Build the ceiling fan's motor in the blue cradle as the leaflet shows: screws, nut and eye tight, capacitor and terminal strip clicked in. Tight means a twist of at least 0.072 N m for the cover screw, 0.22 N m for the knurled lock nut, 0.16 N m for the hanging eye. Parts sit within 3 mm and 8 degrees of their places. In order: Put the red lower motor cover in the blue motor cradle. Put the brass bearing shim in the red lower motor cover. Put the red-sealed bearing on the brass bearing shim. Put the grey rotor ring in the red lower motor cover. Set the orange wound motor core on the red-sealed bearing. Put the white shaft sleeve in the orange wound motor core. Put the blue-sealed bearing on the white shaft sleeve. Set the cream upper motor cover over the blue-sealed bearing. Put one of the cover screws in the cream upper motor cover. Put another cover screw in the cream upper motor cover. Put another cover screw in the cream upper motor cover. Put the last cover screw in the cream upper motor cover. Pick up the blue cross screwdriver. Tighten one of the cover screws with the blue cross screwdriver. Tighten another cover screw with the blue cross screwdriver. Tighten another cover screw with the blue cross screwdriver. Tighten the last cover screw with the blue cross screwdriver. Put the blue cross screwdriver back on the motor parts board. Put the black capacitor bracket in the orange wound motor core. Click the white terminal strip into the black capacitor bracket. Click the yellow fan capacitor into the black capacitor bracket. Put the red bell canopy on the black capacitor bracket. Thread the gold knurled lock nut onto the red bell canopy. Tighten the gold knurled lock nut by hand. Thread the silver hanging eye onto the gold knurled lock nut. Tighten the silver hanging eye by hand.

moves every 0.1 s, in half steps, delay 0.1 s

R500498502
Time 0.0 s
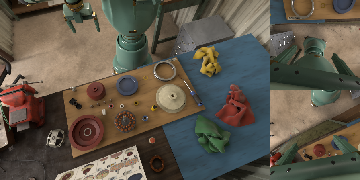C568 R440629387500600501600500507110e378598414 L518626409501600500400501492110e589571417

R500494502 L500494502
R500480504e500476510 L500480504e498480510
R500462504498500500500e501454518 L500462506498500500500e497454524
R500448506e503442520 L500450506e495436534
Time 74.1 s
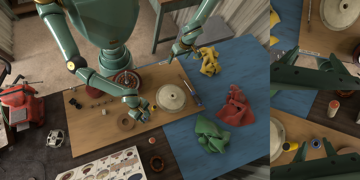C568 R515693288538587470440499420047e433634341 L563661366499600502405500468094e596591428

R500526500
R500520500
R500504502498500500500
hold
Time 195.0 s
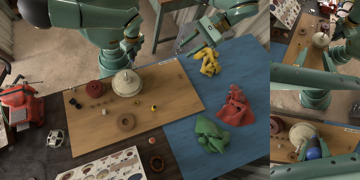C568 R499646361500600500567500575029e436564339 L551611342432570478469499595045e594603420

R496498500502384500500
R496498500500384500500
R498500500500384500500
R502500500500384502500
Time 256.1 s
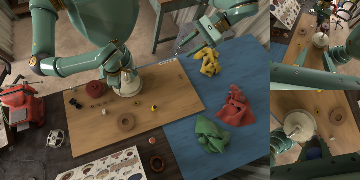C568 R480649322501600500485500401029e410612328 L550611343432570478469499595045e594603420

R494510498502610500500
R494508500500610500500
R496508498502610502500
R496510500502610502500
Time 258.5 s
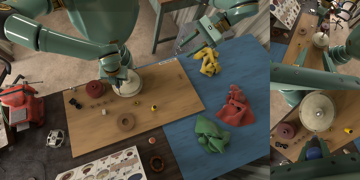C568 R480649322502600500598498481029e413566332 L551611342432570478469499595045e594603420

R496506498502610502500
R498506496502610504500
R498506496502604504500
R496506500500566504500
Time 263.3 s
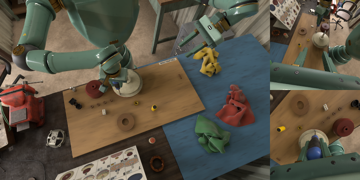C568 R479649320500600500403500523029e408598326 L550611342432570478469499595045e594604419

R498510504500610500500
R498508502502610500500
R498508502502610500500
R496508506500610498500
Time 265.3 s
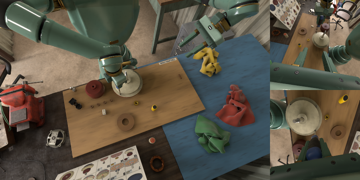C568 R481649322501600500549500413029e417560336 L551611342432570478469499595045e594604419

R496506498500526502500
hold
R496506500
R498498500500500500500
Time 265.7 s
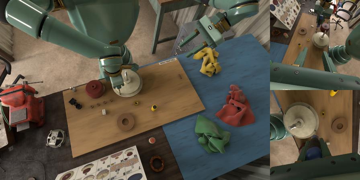C568 R481649322501600500531500405029e419557337 L551611342432570478469499595045e594604419

R498492500500500502500
R496486502498492502500
R496488504498452502500
R498492506500410502500
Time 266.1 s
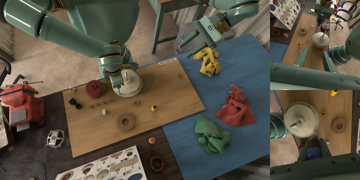C568 R480647322501600499537499407029e419557338 L551611342432570478469499595045e594604419

R498498502502388500500
R496500504500384500500
R496500504500384500500
R496498502500382500500
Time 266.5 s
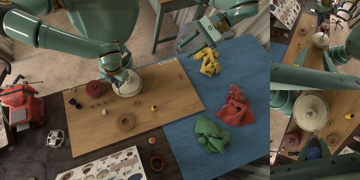C568 R480647322500600500593500462029e414564333 L551611342432570478469499595045e594604419

R496498500500382500500
R498500500500384502500
R498500500500384502500
R496500500500382500500
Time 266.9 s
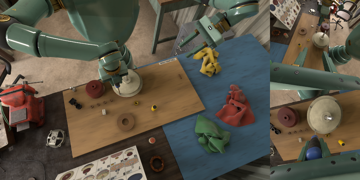C568 R479647322500600500589500545029e410573329 L551611342432570478469499595045e594604419

R496498498500382500500
R496498498500382500500
R502500496500384502500
R500500496500384500500
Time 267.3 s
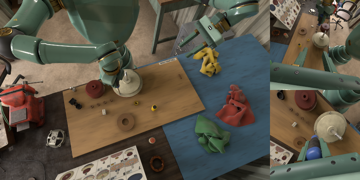C568 R478647322500600500523500597029e407582327 L551611342432570478469499595045e594604419

R500498498500384500500
R500498498500384500500
R502500500498384500500
R504500500498382500500
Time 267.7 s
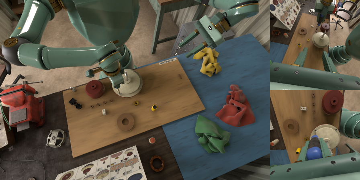C568 R479647321500600500434500575029e407592326 L551611342432570478469499595045e594604419

R504498498500382500500
R504498498500384500500
R504498502498384500500
R504500502498390500500
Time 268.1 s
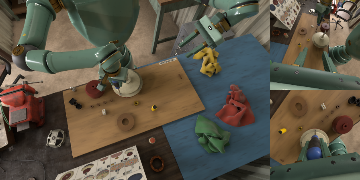C568 R479647320500600500401500510029e408598326 L551611342432570478469499595045e594604419

R502502498500422500500
R500504500500460500500
R500502502500486500500
hold
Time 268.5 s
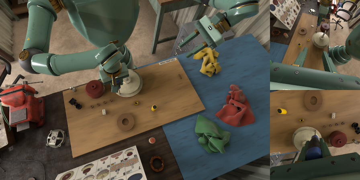C568 R480648320500600500407500463029e409604326 L551611342432570478469499595045e594604419

R500498500
hold
hold
R500504502
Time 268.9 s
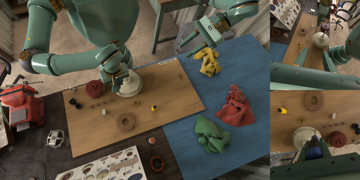C568 R480648320500600500407500463029e409603326 L551611342432570478469499595045e594604419

R500512502
R500516502
R500516502500506500500
R500518502500540500500
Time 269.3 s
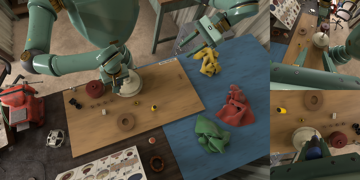C568 R480649320500600500407500463029e409605326 L551611342432570478469499595045e594604419

R496520502500576498500
R494516500502596498500
R494514500502600498500
R496512502502602500500
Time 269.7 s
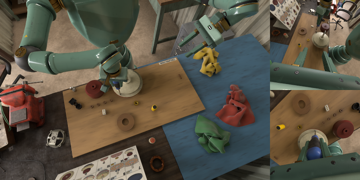C568 R479649321500600499401500516029e408601326 L550611343432570478469499595045e594604419

R496512502502602500500
R498512502502602500500
R498512502502600500500
R498510504502600500500
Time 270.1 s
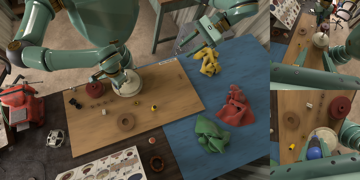C568 R479649321500600500444500583029e407592326 L550611343432570478469499595045e594604419

R498510506500602500500
R500512506500602500500
R496512504502598498500
R498510502502588498500
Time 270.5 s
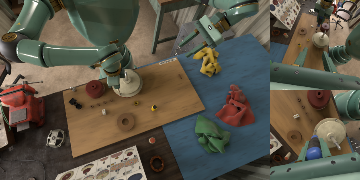C568 R479649322500600499504501600029e408586326 L551611343432570478469499595045e594604419

R500510502502580500500
R500510502502574500500
R500510504500572500500
R500510504500572500500
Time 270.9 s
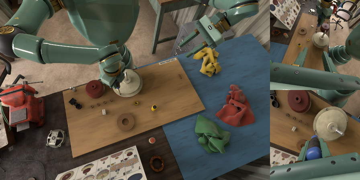C568 R479649322500600500558500582029e408581327 L551611343432570478469499595045e594604419

R500510504500572500500
R500510502500572500500
R500510500502574500500
R500510500502574500500
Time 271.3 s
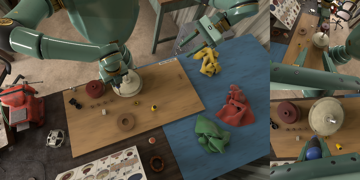C568 R479649322500600499590500543029e410575329 L551611343432570478469499595045e594604419

R500510502500570500500
R498500498500476500500
R498500498
hold
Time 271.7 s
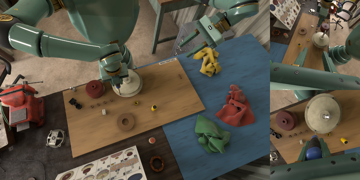C568 R479649322500600500594500533029e411573329 L551611342432570478469499595045e594604419

hold
hold
R500500498500510500500 L492508498
R500498500500518500500 L484516495
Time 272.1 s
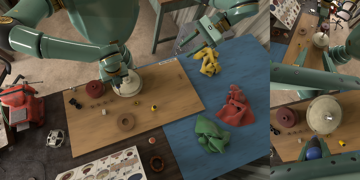C568 R479649322500600500594500534029e410574329 L551611342432570478469499595045e594604419

R500488502498514500500 L480518495
R502476500498502500500 L480518495
R506468502494488498500 L482518497
R514468502490472496500 L480518495
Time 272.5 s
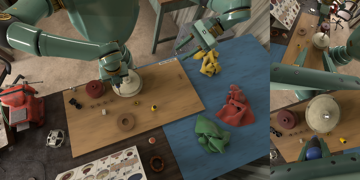C568 R480646322500600499596500528029e410572330 L547615341432570478469499595045e594606419

R524478503480446495500 L480518495
R536486499474424493500 L480520495
R542490501470414491500 L482520495
R542490505468414489500 L482518495
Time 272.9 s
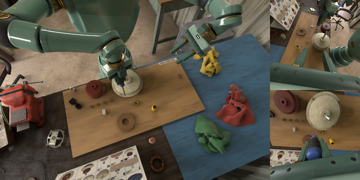C568 R486642322508599485575504566029e411572330 L542620340432570478469499595045e593608418

R544490504468412489500 L482518495
R544488504470412489500 L480518495
R544490506468412489500 L480518495500500498500
R544490508468414489500 L484516497
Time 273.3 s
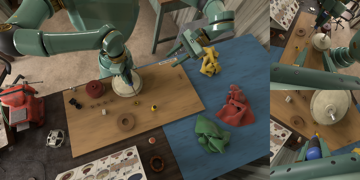C568 R495640323529592474522520596029e409579328 L538624338432570478469499595045e592611416

R544490512468414489500 L490508498
R544490512468412489500
R542490513468410489500
R543488515468412491500e496536498
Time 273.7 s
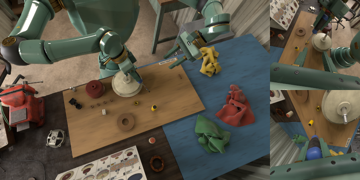C568 R505638325551584479465543583029e406589326 L537625338433571478469500595045e591612415

R543488515470412489500e500534498
R543488515470412489500
R539492517468412489500
R537492519468414489500
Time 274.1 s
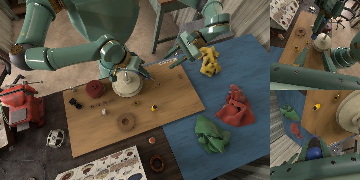C568 R514636327564577498428560535029e406597325 L537625338433571478469500595045e591612415

R533492517472422491500
R526492513476434493500
R518494507484454495500
R510496506490474496500
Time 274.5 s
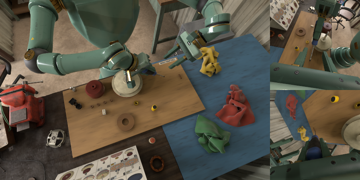C568 R520635330564575517427566483029e413603326 L537625338433571478469500595045e591612415

hold
R498500504498498498500
hold
hold
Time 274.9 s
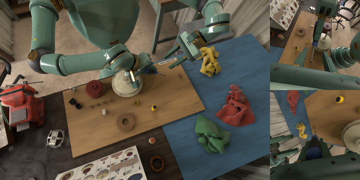C568 R521635331563575520429566476029e416604326 L537625338433571478469500595045e591612415

L486512496
L474526493500500502500
L466534489
L464536487
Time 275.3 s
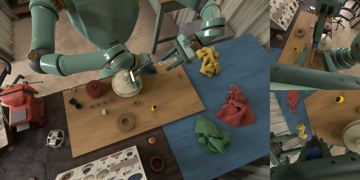C568 R521635331563575520429566476029e415605326 L533629337432570479469499595045e591614414

L462538487500498500500
L462538487
L466532489
L474524493502500502500
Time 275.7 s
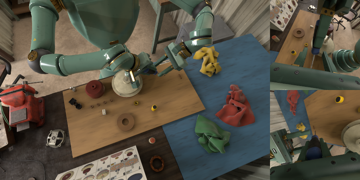C568 R521635331563575520429566476029e415605326 L525637334432570478468499595045e588619411

L486514496
L496504500500500500460
L500500502498500500460
L500498502498500500464
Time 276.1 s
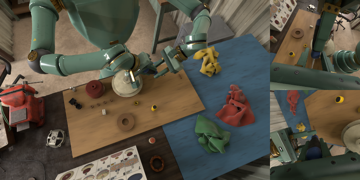C568 R521635331563575519429566476029e415605326 L523640333432570479469498595026e586621410

hold
L500498500
L500498500500498500500
hold
hold
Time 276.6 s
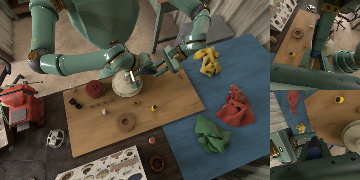C568 R521635331563575520429566476029e415605326 L523640333432570479468498595026e586621410

R500498500502500500515
hold
hold
hold
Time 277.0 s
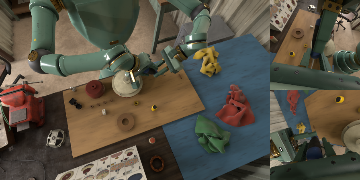C568 R521635330563575520429567476044e416605327 L523640333432570478468498595026e586621410

R496496500
R484482497
R468462491
R449442484
R431434480498498502504
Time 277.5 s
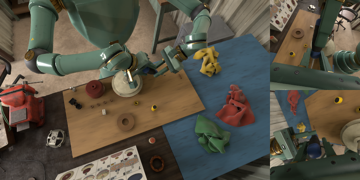C568 R518631329564574520429567476044e413603326 L523640333432570478468498595026e586621410

R413460481496494506500e432468498
R401498483492490512500e428482502 L502500500
R398536487491486516500e428502506 L514510498506492498500
R400558489489484516500e430516510 L530522497512480494500
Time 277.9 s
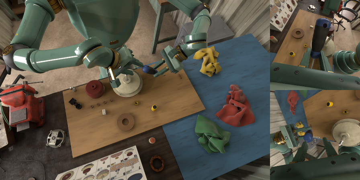C568 R501623325560578520428563472048e399597326 L523640333432570478468498595026e586621410

R402566491489482516500e436520512 L554536494518464491500
R402568493489482518500e437518516 L574548491524452489500
R402570493489484518500 L588558491530444487500
R402568491489484518500 L592560491532442485500
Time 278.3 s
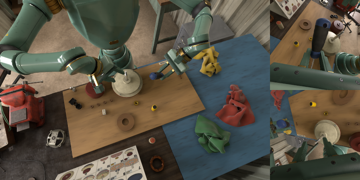C568 R478638324547586519425550457048e381602330 L536649331444578472442487580026e589619415

R400568489489484518500 L592562493531440483500
R402566491489484518500 L592560493529440483500
R402566491489484518500 L592558493530440485500
R404566491489484518505 L592558495530440485500
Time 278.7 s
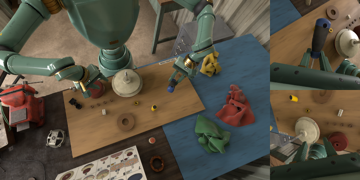C568 R457652322533593516425536445048e368606336 L555662329466590471412481544026e590617415

R404566489489484516500 L592560495532440485500
R404564489489484516497 L592560495532440485500
R402564491489484518500 L592560497532440485500
R402564491489484518500 L588558499530442485500
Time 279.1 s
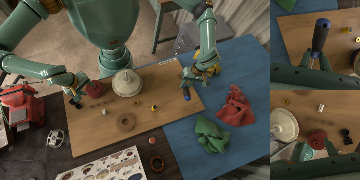C568 R439664320522597512428524435053e360608341 L572674328484597481401485504026e588617411

R402564489489484516500 L578562499528448485500
R404562489489484516500 L564566498524454487500
R406560489489486516500 L538556499514472492500
R410560489489486516500e469498531 L516546499
